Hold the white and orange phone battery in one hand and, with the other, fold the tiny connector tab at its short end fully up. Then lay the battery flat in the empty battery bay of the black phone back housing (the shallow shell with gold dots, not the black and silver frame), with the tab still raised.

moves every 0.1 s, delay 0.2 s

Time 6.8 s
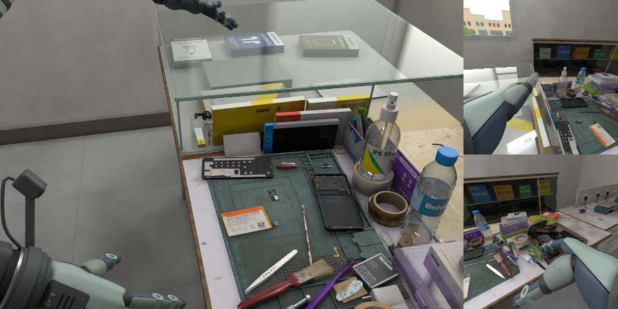C538 R476603322541565564579511439081t513489603i520589604m505590605r491534556e418516334 L485585467526564428406501467010t548421569i517401599m503395601r486392594e380555512

Lt476530495i500531498m502532461r504545455
Lt483520494i501514497
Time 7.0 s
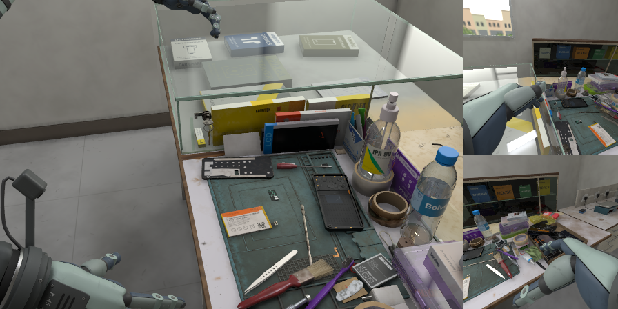C538 R476603322541565564579511439081t513489603i520589604m505590605r491534556e418516334 L485585467526564428406501467000t535441574i514444608m504457583r490453588e380555512

Lt492510497i501507499m500501493
Lt496505499
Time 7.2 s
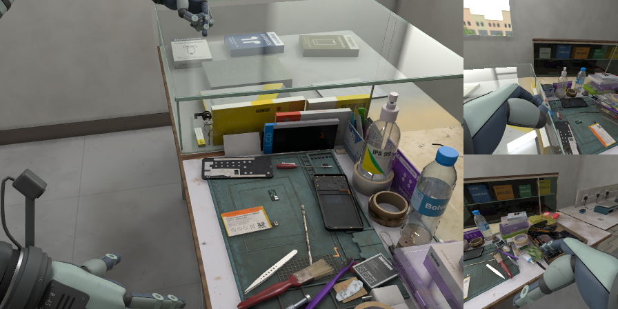C538 R476603322541565564579511439081t513489603i520589604m505590605r491534556e418516334 L485585467526564428406501467000t522458569i514455606m505463565r492466559e380555512

R499500499 Lt498503499m500500499r500500499
R500503500499499501500 Li500502499
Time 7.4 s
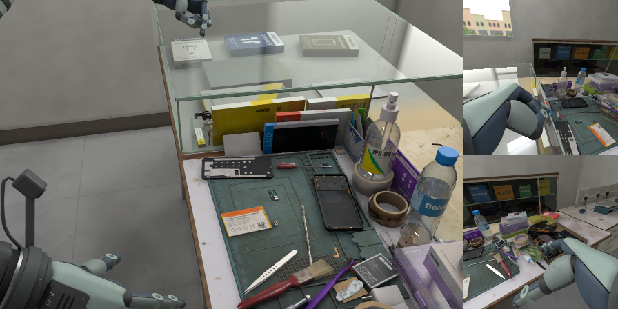C538 R476603322541565564579511439081t513489603i520589604m505590605r491534556e418516334 L485585467526564428406501467000t519461568i515458605m505464563r492466556e380555512

R502507500496497503500e504502503
R505512501493496505500e505502505
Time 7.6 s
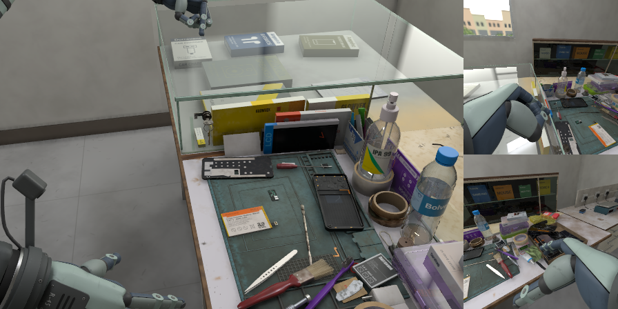C538 R476603322540565564579511439081t513489603i520589604m505590605r491534556e418517334 L485585467526564428406501467000t518463568i515459605m505463562r492466556e380555512

R508516502490494507500e507503507 Li500501500
R510520503488493508500e510504510 Li500502500
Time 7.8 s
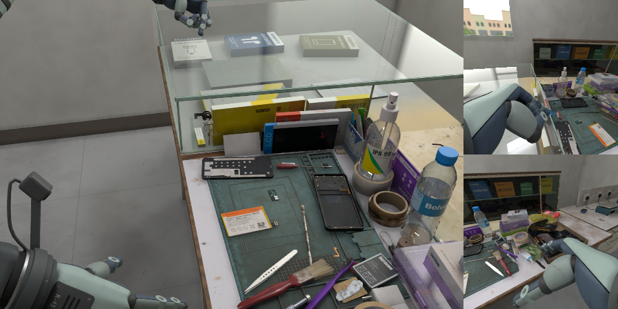C538 R478607323535571561581511442081t513489603i520589604m505590605r491534556e419517335 L485585467526564428406501467000t518463567i515460604m505463562r492466556e380555512

R513522503486492509500e511506512 L499500500i500501500
R517522503483491509500e512507513 Li500499500
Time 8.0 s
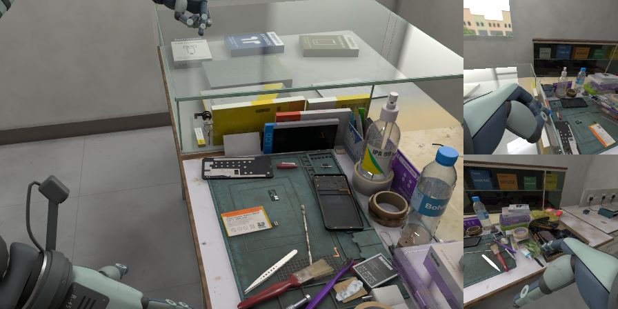C538 R479610323529576558583511445081t513489603i520589604m505590605r491534556e421518336 L485585467526564428406501467000t518463567i515460604m505463562r492466556e380555512

R522522505481490508500e514508515
R527520507479490507500e515509517
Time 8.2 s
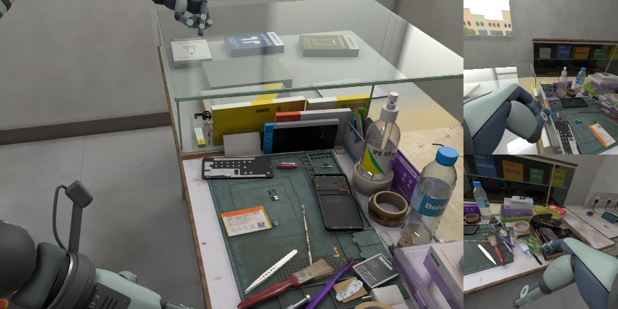C538 R482615324520584550585510449081t513489603i520589604m505590605r491534556e423519339 L485585468526564428406501467000t518463567i515461604m505463562r492466556e380555512

R531518511478490506500e515510518
R536514516478491504500e514511519 Li500499500
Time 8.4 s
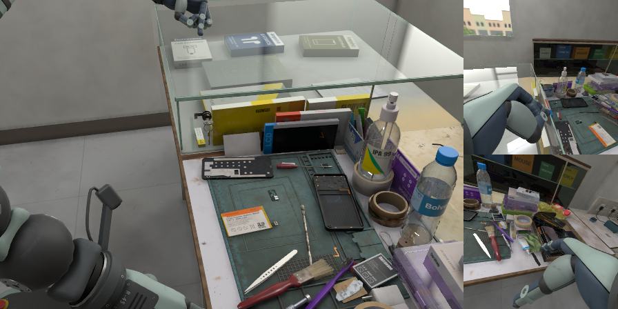C538 R488620325512591539589508454081t513489603i520589604m505590605r491534556e426521342 L485585468526564428406501467000t518463567i515462604m505463562r492466556e380555512

R539510523478492501500e514513521
R541505530479493498500e514514522 Li500499500
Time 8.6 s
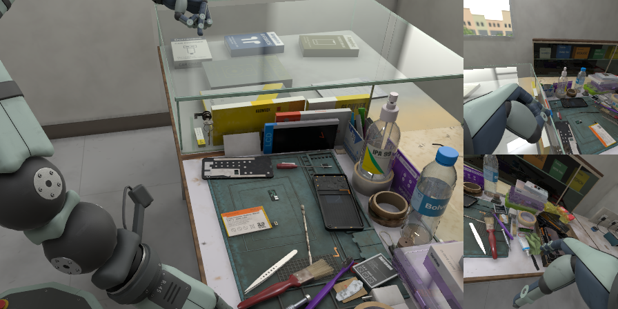C538 R495624327506597524591504460081t513489603i520589604m505590605r491534556e429523346 L485585468526564428406501467000t518463567i515462604m505463562r492466556e380555512

R540501538481494496500e514514522 Li499497501
R537497545484496494500e513515521
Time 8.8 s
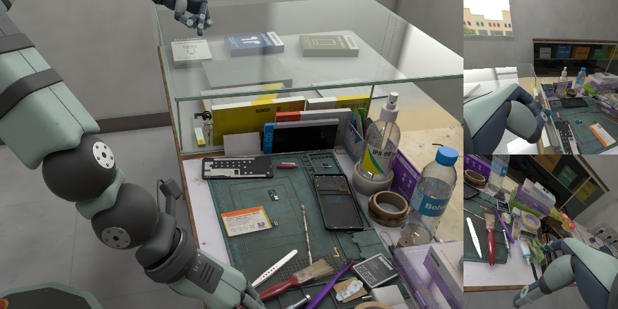C538 R504625333506599510594498465081t513489603i520589604m505590605r491534556e432525350 L485585468526564428406501467000t518463568i515463604m505463562r492466556e380555512

R533494551486498492500e511516521
R526491554489499492500e510516520 Li500499500
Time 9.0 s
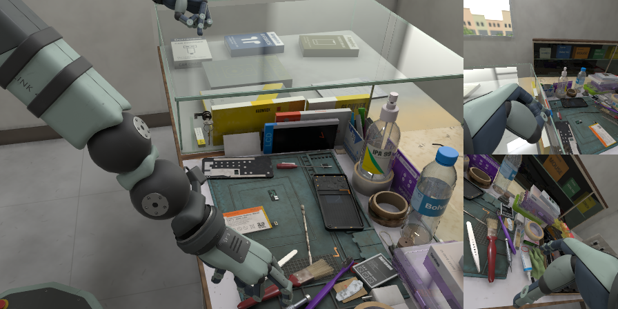C538 R512625342510600498595490469081t513489603i520589604m505590605r491534556e434528354 L485585468526564428406501467000t518463568i515461604m505463562r492466556e380555512

R519488556492501492500e509516520 Li500499500
R511487554495503492500e508515519
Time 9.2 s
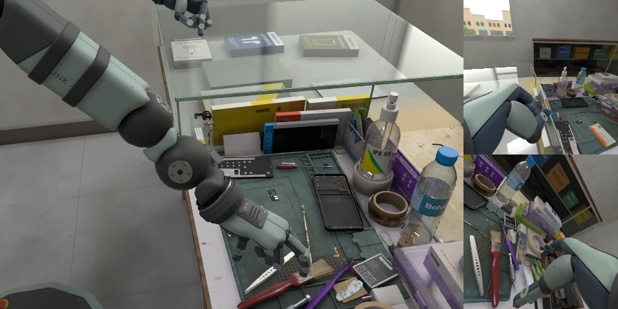C538 R519623356517598489594481471081t513489603i520589604m505590605r491534556e436531358 L485585468526564428406501467000t518463567i515462604m505463562r492466556e380555512

R504487551498505492500e507515518 Li500499501
R498487545499506493500e506514516 Li500499500
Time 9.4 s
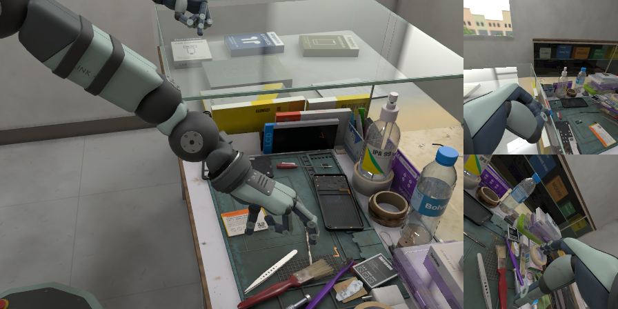C538 R521621365521597486592476470081t513489603i520589604m505590605r491534556e437534362 L485585468526564428406501467000t518463568i515462604m505463562r492466556e380555512

R493488539500506495500e505514514
R490490533501506496500e504513513 Li499498501
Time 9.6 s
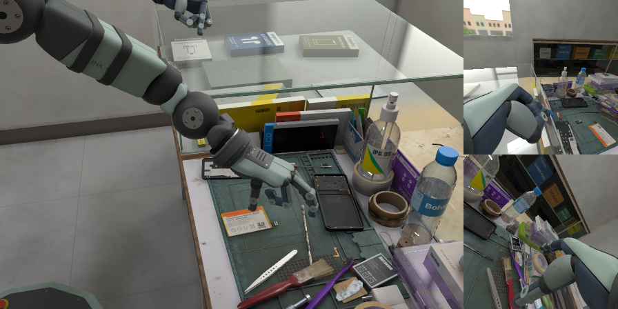C538 R521618375525596485590471466081t513489603i520589604m505590605r491534556e438537366 L485585468526564428406501467000t518463567i515462604m505463562r492466556e380555512

R488491527502507497500e503511512 Li500500501
R487492522502507498500e503510510
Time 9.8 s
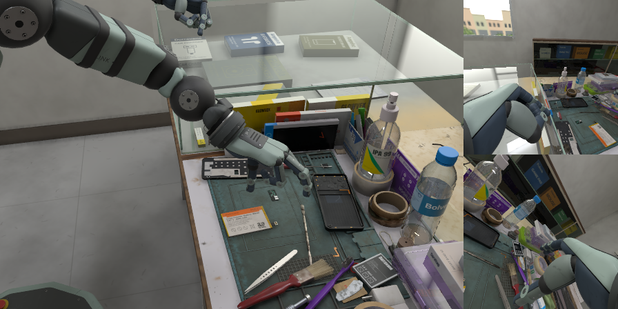C538 R520616382527595484587469463081t513489603i520589604m505590605r491534556e439539368 L485585468526564428406501467000t518463567i515461604m505463562r492466556e380555512

R488494516502506499500e502508508 Li500499500
R490496511502504500500e501507506 Li500499500
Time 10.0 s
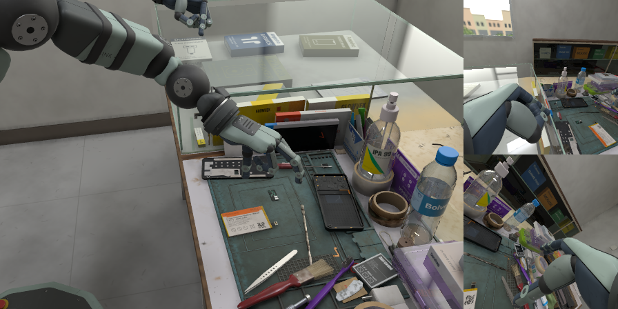C538 R516614388527595484584468457081t513489603i520589604m505590605r491534556e439541370 L485585468526564428406501467000t518463567i515462604m505463562r492466556e380555512

R493497506501503500500e501505504
R496498503
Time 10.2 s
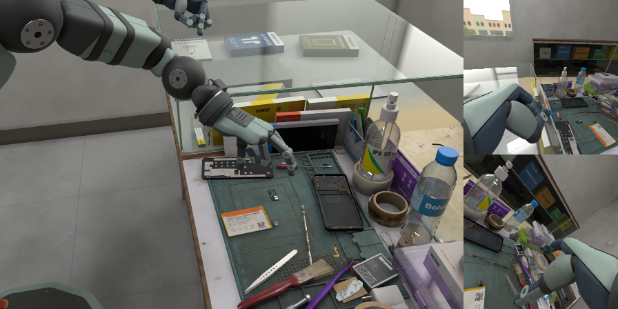C538 R515613390527595484583469454081t513489603i520589604m505590605r491534556e439542371 L485585468526564428406501467000t518463567i515462604m505463562r492466556e380555512

hold
hold
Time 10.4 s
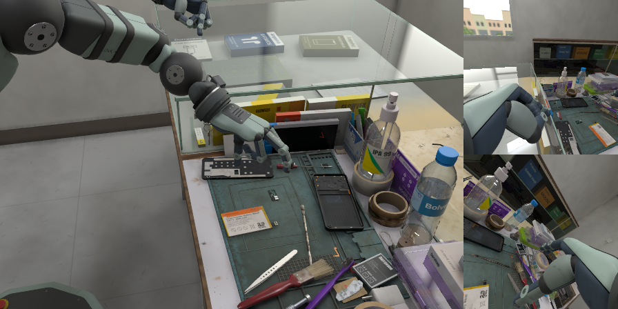C538 R514613391527595484583469453081t513489603i520589604m505590605r491534556e439542372 L485585468526564428406501467000t518463568i515462604m505463562r492466556e380555512

R499499498501500500500 Li499499501
hold
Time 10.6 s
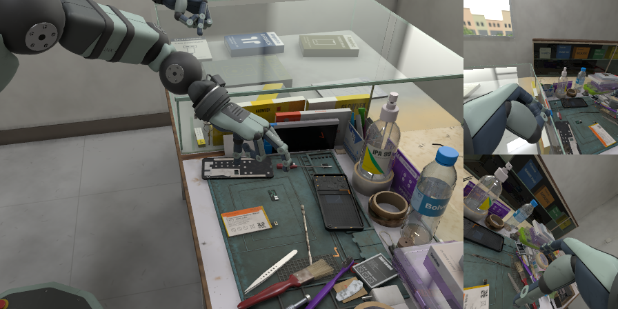C538 R514613391527595484583469453081t513489603i520589604m505590605r491534556e439542372 L485585468526564428406501467000t518463568i515462604m505463562r492466556e380555512

R499500498
R499503499e500505502 L499498499i500498501e501502499
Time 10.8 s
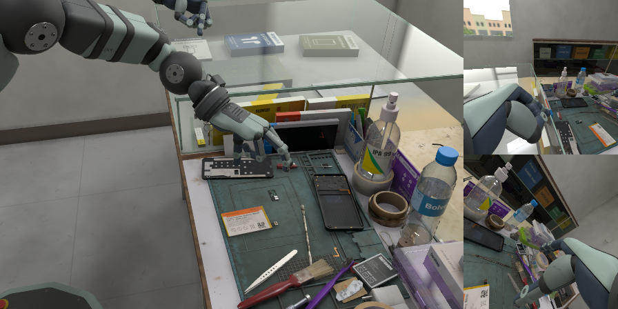C538 R514613391527595485583469453081t513489603i520589604m505590605r491534556e439542371 L485585468526564428406501467000t518463567i515462604m505463562r492466556e380555512

R499506499e500509502 Le501504498
R499509499e501513502 Le501506498
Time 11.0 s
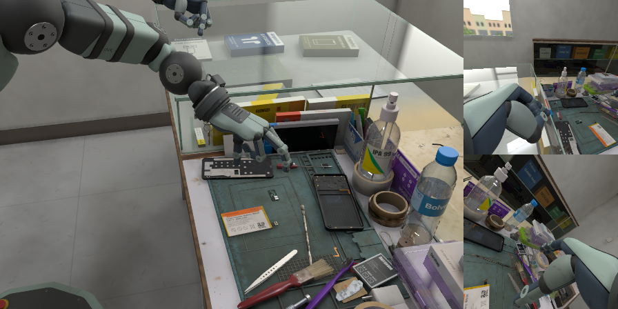C538 R514614391527595485583469453081t513489603i520589604m505590605r491534556e439542372 L485585468526564428406501467000t518463567i515461604m505463562r492466556e380555512

R499512499e501516501 Le502508497
R499516499e501519501 L499498498e502510496
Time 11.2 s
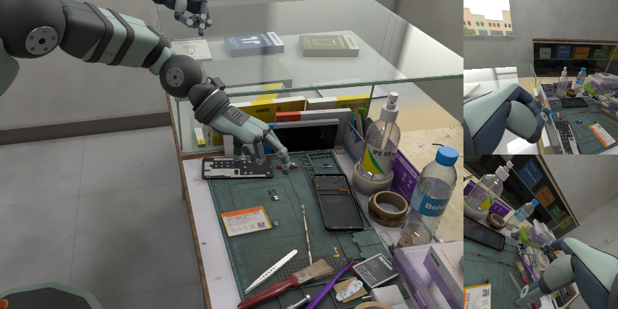C538 R514616391527595485583469453081t513489603i520589604m505590605r491534556e439544372 L485585468526564428406500467000t518463567i515460605m505463562r492466556e380557511

R499519499e501521502 Le502511496
R499519498e501522502 Le502511495
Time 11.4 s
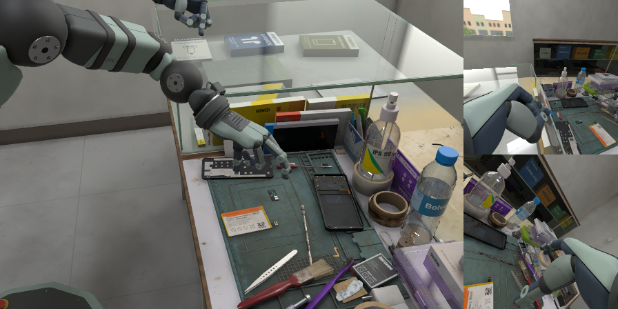C538 R514619391527595485583469453081t513489603i520589604m505590605r491534556e439548372 L485585468526564428406500467000t518463567i515460605m505463562r492466556e380559511

R499520498e500523501 Le502512495
R499520499e500523501 Le502512495
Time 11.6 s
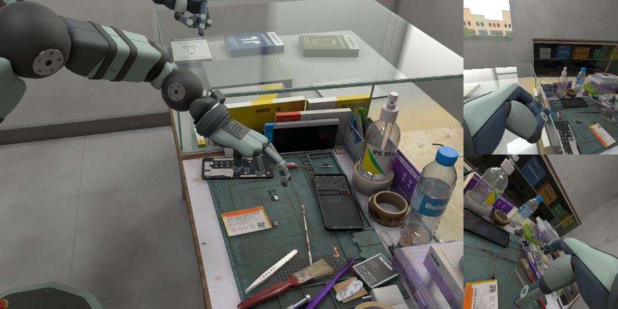C538 R514623391527595485583469453081t513489603i520589604m505590605r491534556e439552372 L485585468526564428406501467000t518463567i515460605m505463562r492466556e380561510

R499519499e501522501 Le502511495
R499517499e501520501 Le502510495
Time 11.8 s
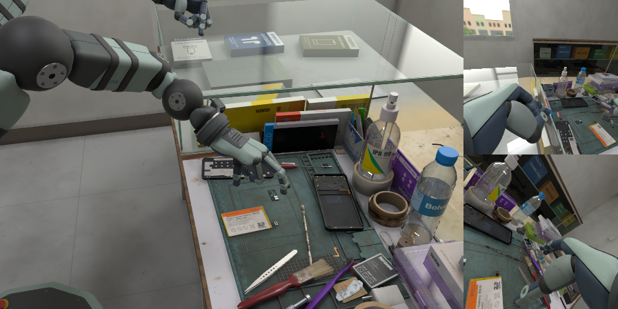C538 R514628391527595485583469453081t513489603i520589604m505590605r491534556e439556372 L485585468526564428406501467000t518463567i515460605m505463562r492466556e380564509

R499515499e501518501 Le502509496
R499512499e501515502 L499500498e502507496
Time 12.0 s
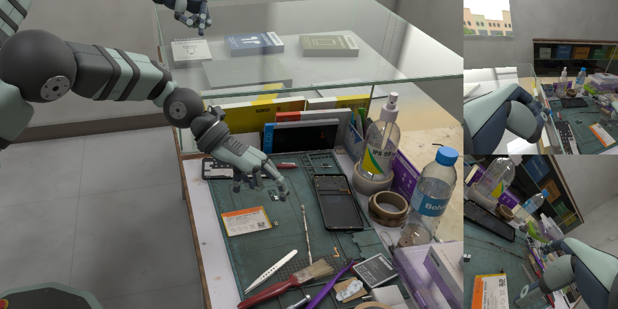C538 R514632391527595485583469453081t513489603i520589604m505590605r491534556e439560372 L485585468526564428406501467000t518463567i515460605m505463562r492466556e380566508

R499508499e501511502 Le502506497
R500504499 L499500499
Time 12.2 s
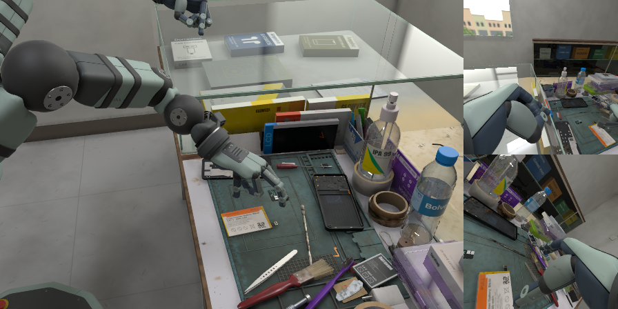C538 R514634391527595485583469453081t513489603i520589604m505590605r491534556e439563372 L485585468526564428406501467000t518463567i515460605m505463562r492466556e380567507

hold
R499500498
